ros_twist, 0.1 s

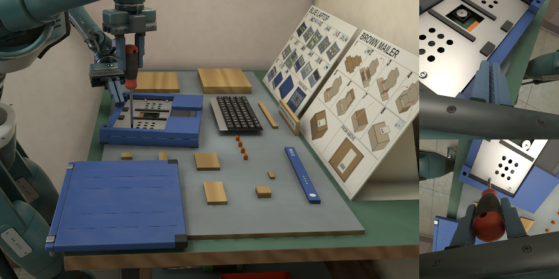R 293 -89 201, 0 1 -100, 92 39 0, 33. L 283 107 49, 14 -82 -56, -99 -16 0, 3. Base. Camera 151 -1304 506, 25 90 -37, 97 -25 3

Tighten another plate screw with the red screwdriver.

right_twist: {linear: {x: 0.008, y: -0.003, z: 0.012}, angular: {x: 0.00, y: -0.01, z: 1.73}}
right_gripper: {position: 0.018}
left_twist: {linear: {x: 0.000, y: 0.000, z: 0.000}, angular: {x: 0.00, y: 0.00, z: 0.00}}
left_gripper: {position: 0.007}
cmd_vel: {linear: {x: 0.000, y: 0.000}, angular: {z: 0.00}}
